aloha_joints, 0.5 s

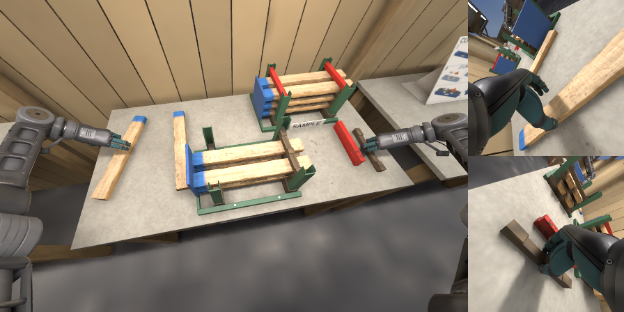R joints 79 69 -103 34 148 -84 -138, 492 -669 20, 33 -2 -94, 6 100 0, 17, tips 15 30 124, 23 62 125, 6 62 125, -10 40 63. L joints 78 38 -76 28 121 -88 -125, 669 407 60, 32 -9 -94, 26 96 0, 65, tips 15 -7 124, 24 -87 125, 6 -87 125, -10 -41 66. Torso joints 318. Base. Head -10 60. Camera 226 -12 605, 49 -9 -87, -17 -98 0
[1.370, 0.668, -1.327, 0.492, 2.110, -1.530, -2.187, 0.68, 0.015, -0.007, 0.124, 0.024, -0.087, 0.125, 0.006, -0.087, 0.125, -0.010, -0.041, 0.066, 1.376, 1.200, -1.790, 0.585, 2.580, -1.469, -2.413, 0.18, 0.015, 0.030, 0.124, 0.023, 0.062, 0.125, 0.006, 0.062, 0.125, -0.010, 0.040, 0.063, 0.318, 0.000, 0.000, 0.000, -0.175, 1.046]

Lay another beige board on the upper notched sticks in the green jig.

[1.371, 0.667, -1.327, 0.489, 2.109, -1.532, -2.188, 0.68, 0.015, -0.007, 0.124, 0.024, -0.086, 0.125, 0.006, -0.087, 0.125, -0.010, -0.041, 0.065, 1.516, 1.356, -1.762, 0.912, 2.440, -1.404, -2.219, 0.02, 0.017, 0.048, 0.118, 0.022, 0.053, 0.122, 0.006, 0.054, 0.121, -0.010, 0.041, 0.058, 0.318, 0.000, 0.000, 0.000, -0.174, 1.047]
